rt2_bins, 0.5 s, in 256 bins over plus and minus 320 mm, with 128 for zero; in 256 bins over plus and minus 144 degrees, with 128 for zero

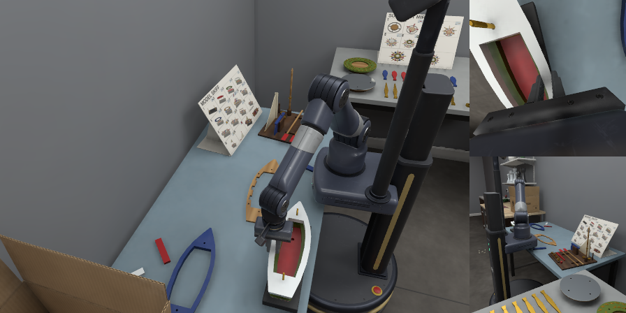R 271 461 853, -2 1 -100, 100 1 -2, 17. Base. Camera 182 1120 1788, 22 -74 -64, -97 -26 -4

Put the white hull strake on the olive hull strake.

0 128 128 124 128 128 128 255 128 128 128
